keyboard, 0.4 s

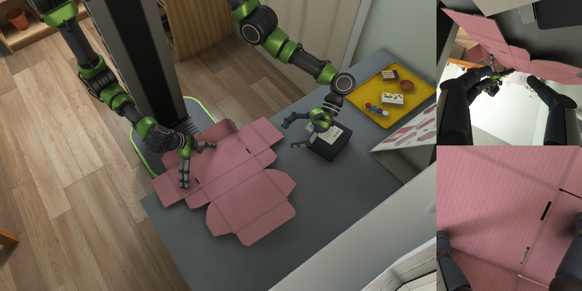R -165 1122 577, 37 88 -31, -51 -9 -85, 126, tips 0 -103 126, 12 102 129, -12 105 127. L 163 1012 636, -84 52 -15, 28 17 -95, 59, tips 0 39 146, 12 -37 147, -12 -37 147. Base. Camera 1845, -8 86 51, 100 9 0

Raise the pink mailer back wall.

R> r5 w1 k9 l6 thumb 0 1 1 L> x1
